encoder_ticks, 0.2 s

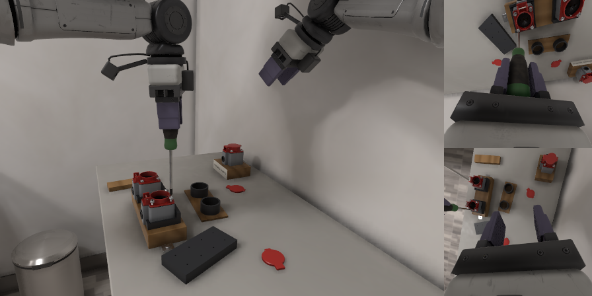R joints -19 37 -16 132 50 -63 -34, 293 -176 346, 29 60 -74, 91 -42 1, 50. L joints -39 -7 -40 121 -27 -90 139, 112 -11 259, 2 -5 -100, 94 35 0, 29. Torso joints 690. Base. Camera -353 -271 372, 91 30 -30, 33 -94 4
1829,2474,1869,3551,2614,1336,1663,50,1610,1965,1595,3425,1745,1022,3634,29,690,0,0,2048

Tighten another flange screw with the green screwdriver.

1829,2474,1868,3550,2614,1337,1663,50,1611,1964,1595,3426,1745,1020,3633,0,691,0,0,2048
